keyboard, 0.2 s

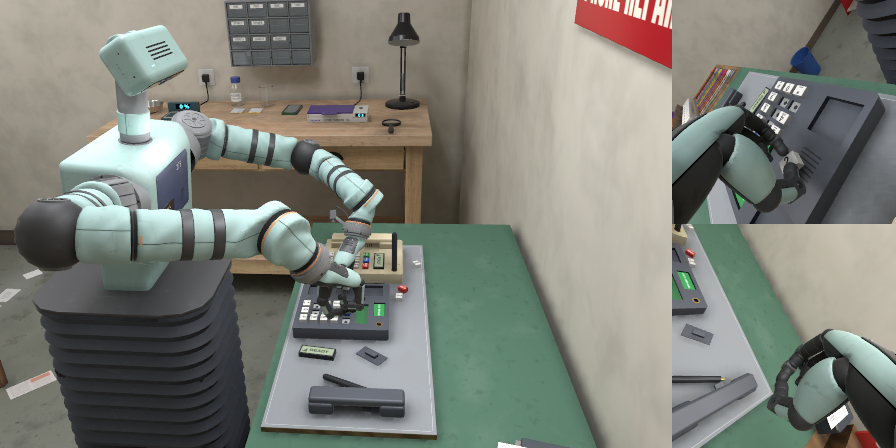R -7 541 786, 0 100 0, 94 0 33, 0, tips 14 34 90, 17 43 91, 6 37 57. L -5 701 1141, 0 100 0, 39 0 92, 4, tips 15 -26 90, 15 -49 91, 6 -36 57. Base. Camera 756, -1 43 90, 100 3 0

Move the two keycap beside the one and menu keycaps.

L> r2 x4
